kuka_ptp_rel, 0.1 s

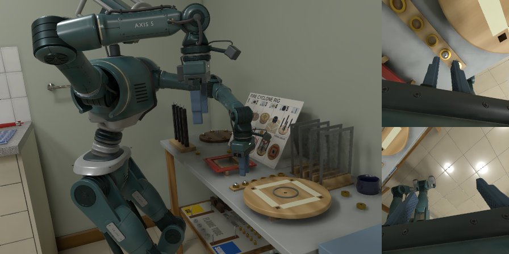R joints -10 117 20 100 117 -92 18, 386 -430 1109, 0 0 -100, 0 -100 0, 110. L joints 80 1 -102 68 -95 75 46, 479 -44 811, -1 1 -100, -39 -92 0, 22. Torso joints 380. Base. Camera 482 -1160 1251, -16 96 -23, 99 15 -8

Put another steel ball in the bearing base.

L: PTP_REL {A1 -0.10, A2 -0.15, A3 -0.03, A4 -0.31, A5 -0.02, A6 -0.06, A7 -0.14}
